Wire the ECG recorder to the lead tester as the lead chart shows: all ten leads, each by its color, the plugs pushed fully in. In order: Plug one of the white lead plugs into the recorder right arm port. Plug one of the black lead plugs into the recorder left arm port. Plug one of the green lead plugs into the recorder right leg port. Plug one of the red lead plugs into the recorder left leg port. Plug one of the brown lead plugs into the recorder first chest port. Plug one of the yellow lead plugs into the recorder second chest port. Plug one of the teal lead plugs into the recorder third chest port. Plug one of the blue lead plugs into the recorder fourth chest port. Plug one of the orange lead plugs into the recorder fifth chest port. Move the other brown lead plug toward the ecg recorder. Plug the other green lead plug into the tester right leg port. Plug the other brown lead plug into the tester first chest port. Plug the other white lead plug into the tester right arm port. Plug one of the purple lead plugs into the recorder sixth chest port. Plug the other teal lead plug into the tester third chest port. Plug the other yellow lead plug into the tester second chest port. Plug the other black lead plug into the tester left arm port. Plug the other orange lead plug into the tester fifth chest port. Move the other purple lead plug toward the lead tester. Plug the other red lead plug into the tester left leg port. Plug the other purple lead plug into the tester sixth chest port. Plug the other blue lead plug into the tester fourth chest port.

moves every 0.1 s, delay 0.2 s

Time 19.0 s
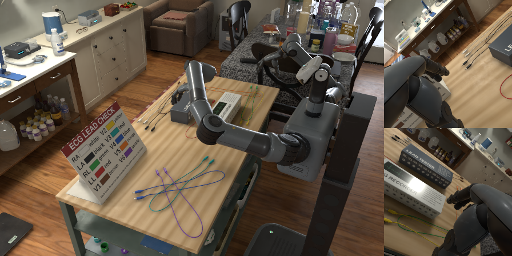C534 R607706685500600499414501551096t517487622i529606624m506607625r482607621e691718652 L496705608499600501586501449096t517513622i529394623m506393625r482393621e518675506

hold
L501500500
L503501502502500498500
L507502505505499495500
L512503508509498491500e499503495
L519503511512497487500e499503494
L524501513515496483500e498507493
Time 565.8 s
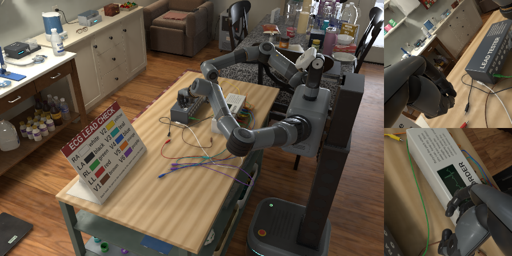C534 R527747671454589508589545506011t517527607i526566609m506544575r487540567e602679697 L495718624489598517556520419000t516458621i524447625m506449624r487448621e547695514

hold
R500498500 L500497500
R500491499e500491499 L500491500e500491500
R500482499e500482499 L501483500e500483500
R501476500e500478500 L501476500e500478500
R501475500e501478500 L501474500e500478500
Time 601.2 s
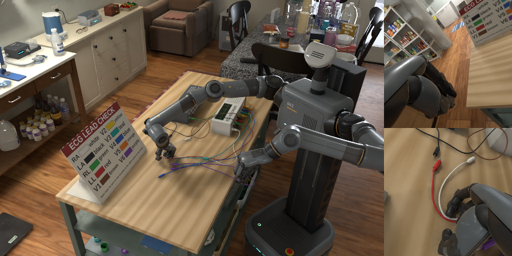C534 R463777589471596496566523571011t517527607i526566609m506544575r487540567e527697617 L545702476480598498598520507000t516459622i524448625m506449625r487448621e666680465

hold
hold
hold
hold
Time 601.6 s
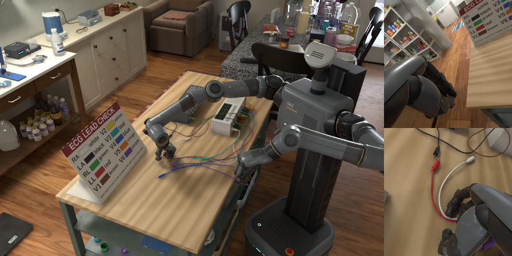C534 R463777589471596496566523571011t517527607i526566609m506544575r487540567e527697617 L545702476480598498598520507000t516459622i524448625m506449625r487448621e666680465

Ri500501501
hold
R499503500
R502500502
R505496503
R506492504
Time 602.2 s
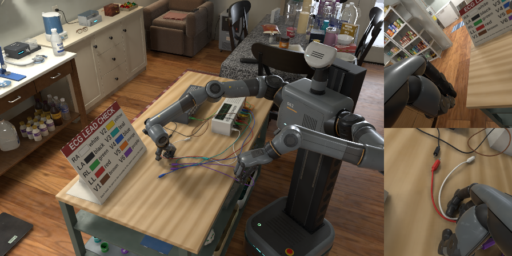C534 R463777589471596496566523572011t517527607i526566609m506544575r487540567e527696617 L545702476480598498598520507000t516459622i524448625m506449625r487448621e666680465

R505488505500501500500
R504488507500503500500i500499499
R506489511500510499500
R511488517501521499500
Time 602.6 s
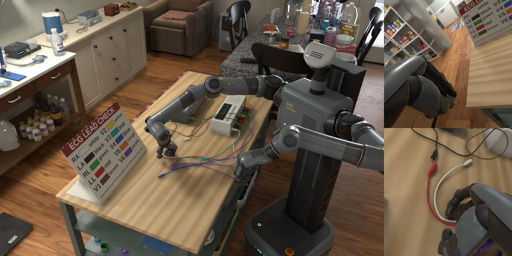C534 R465774591471596496566523571011t517527607i526566610m506544575r487540567e527692621 L545703476480598498598520507000t516459622i524448625m506449625r487448621e666680465

R514487521503529499500
R515489521503533499500
R515492520503534499500
R514494520502534498500e502498517
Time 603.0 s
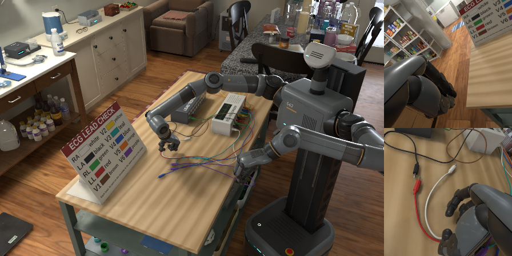C534 R469769598472596506583522551011t517527607i526566609m506544575r487540567e527689628 L545703476480598498598520507000t516459622i524448625m506449625r487448621e666680465

R514495520502534498500
R513495519502534498500
R512496519502534497500
R512496519501534497500
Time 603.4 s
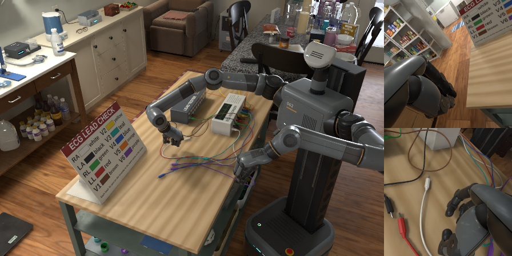C534 R476765607481596522598519503011t517527607i526565609m506544575r487540567e528688636 L545703476480598498598520507000t516459622i524448625m506449625r487448621e666680465

R512497520500534497500
R512498521500534497500
R513500521500533497500
R514501522500533497500
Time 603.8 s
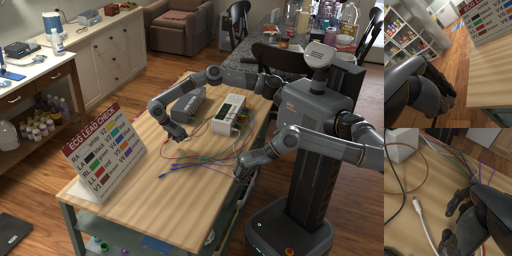C534 R482764616499596529587515454011t517527607i526565609m506544575r487540567e531688647 L545703476480598498598520507000t516459622i524448625m506449625r487448621e666680465

R514504522500534497500
R514510522499533497500
R512515520498529498500
R508520514499523498500
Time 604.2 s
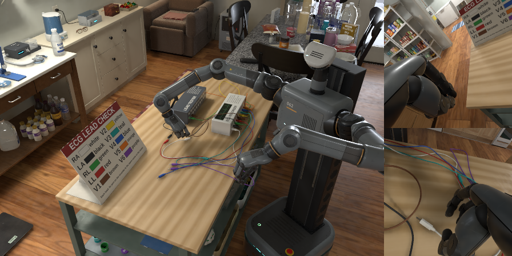C534 R488764625517595526554512417011t517527607i526565609m506544575r487540567e537686661 L545703476480598498598520507000t516459622i524448625m506449625r487448621e666680465

R504519507499516498500
R501510502
R500502501500502501500 Lt500499500
hold
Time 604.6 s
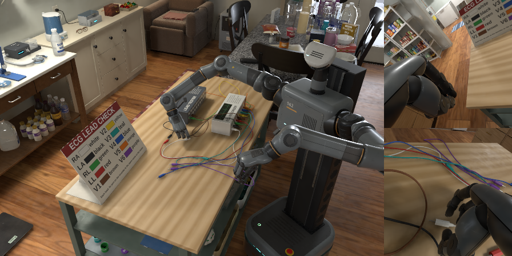C534 R492772631529595516522510403011t517527607i526565609m506544575r487540567e543687670 L545702476480598498598520507000t516459622i524448625m506449625r487448621e666680465

hold
R501501499
R501502497
R501503495500501500500
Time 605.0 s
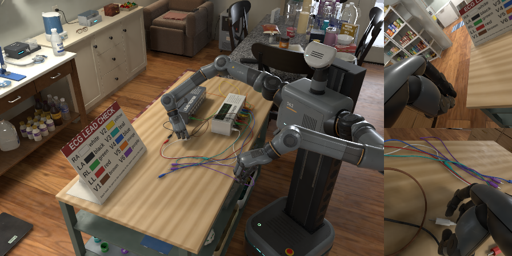C534 R492772631528595515520510403011t517527607i526565609m506544575r487540567e543686670 L545703476480598498598520507000t516459622i524448625m506449625r487448621e666680465

R501502494500502500500e498497497
R502502495
R501503497500501500500
R501505499 Lt501498500
